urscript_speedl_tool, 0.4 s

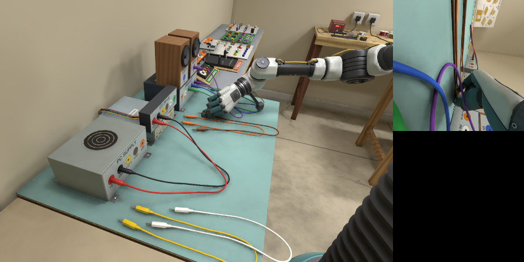R 62 454 738, -82 56 15, -23 -8 -97, 0, tips 13 37 125, 16 59 127, 6 43 74, -10 40 65, -21 39 59. Base. Camera 464, 4 59 81, 100 -6 0

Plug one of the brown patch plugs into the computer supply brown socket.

speedl(in_tool([0.001, -0.001, 0.001, 0.00, 0.00, 0.00]), a=5)
rq_move(255)
set_thumb([0.003, 0.020, -0.008])
set_index([0.005, -0.023, -0.008])
set_middle([0.000, 0.000, -0.009])
set_ring([0.001, 0.002, -0.012])
set_little([0.002, -0.001, -0.009])
set_base([0.000, 0.000, 0.000])
